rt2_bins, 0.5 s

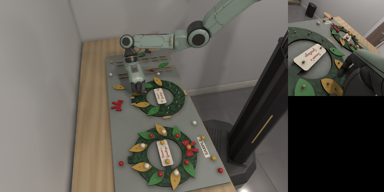R 576 205 905, -1 2 -100, -54 84 2, 27, tips 22 24 129, 22 87 130, 8 52 87, -14 48 77. Base. Camera 310 901 1636, 23 -65 -72, -95 -30 -3

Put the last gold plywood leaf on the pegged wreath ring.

0 186 117 167 128 128 65 199 128 128 128 128 130 128 128 128 129 128 128 129 128 128 128
